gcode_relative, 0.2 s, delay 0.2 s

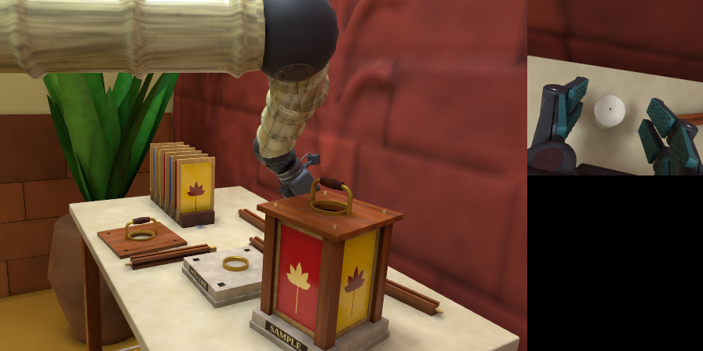R 912 -71 871, 63 -8 -77, -15 -99 -2, 76. Base. Camera 223 -915 1233, 50 83 -24, 86 -51 5

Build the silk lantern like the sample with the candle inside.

G91 G1 X0.2 Y1.2 Z-0.8 A-0.3 B0.2 C-0.4 S75.9
